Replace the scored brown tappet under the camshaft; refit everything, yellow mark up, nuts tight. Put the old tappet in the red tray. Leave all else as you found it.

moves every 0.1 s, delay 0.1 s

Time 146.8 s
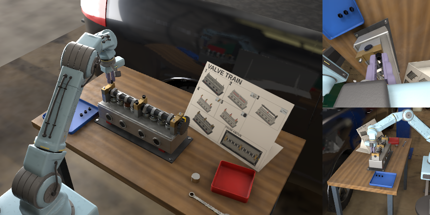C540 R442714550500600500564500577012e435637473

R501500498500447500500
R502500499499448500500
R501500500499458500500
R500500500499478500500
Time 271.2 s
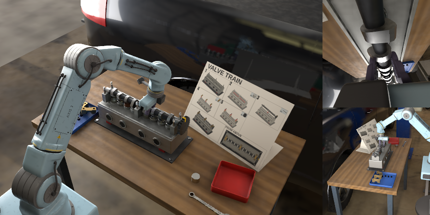C540 R489726516482597513442500419029e440634467

R498501499506500508500
hold
hold
R500500500500500501471
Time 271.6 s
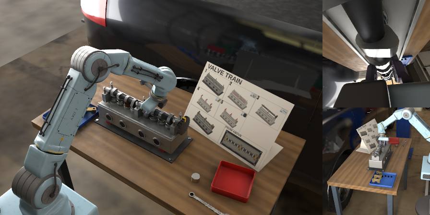C540 R488726516473594520441500419029e446635464

hold
hold
hold
R499500500501501501500
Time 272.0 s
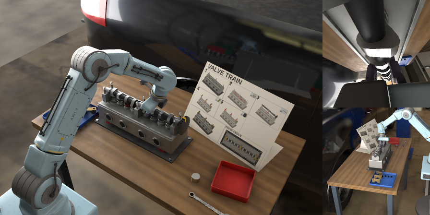C540 R488726516473594519442500418022e446635465

hold
R499498500
R499492500
R499485500
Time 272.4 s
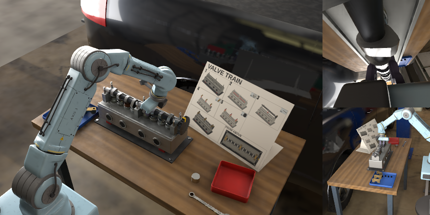C540 R488726516473594519442500418022e446635464

R500477500
R500474500
R501471499
R501474499
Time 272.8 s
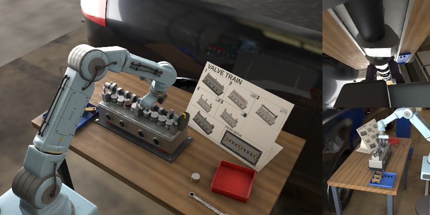C540 R488718516473594520442500419022e444632462

R501483499
hold
R500495500
hold
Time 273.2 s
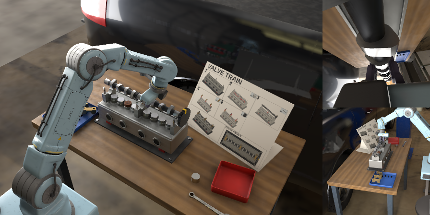C540 R489715516473594520442500419022e444631461

hold
hold
R500494498500500502500
hold
hold
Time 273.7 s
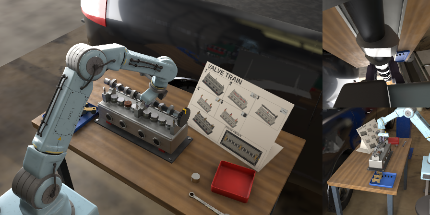C540 R488715516472594520442500419022e444631461

R499495499
hold
hold
R500480497
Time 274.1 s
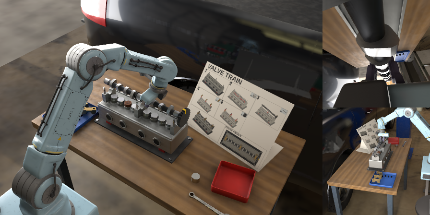C540 R488715516472594520442500419022e444631461

R498467493
R493470480499500500500
R488487467
R486503461499500500500
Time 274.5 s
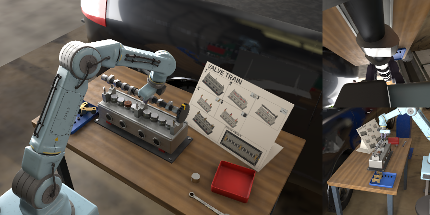C540 R486707508473595518442499419022e439625454

R486512462
R487518463499500500500
R487521465
R489525469499500501500
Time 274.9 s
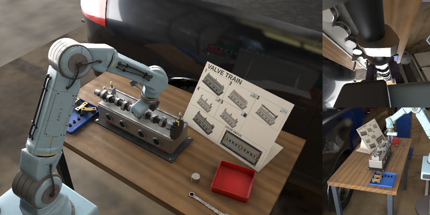C540 R479716492475595518442500419022e436620448

R491530474499500501500
R494534480499500500500
R495537486
R497539493499500501500
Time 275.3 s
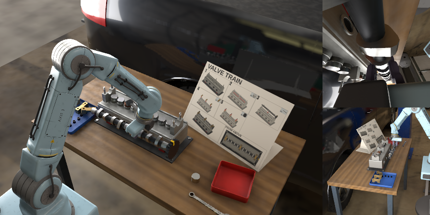C540 R477731484476596517442500419022e438621449

R499538497498500501500
R500534498
R500527499
R500518498500500501500
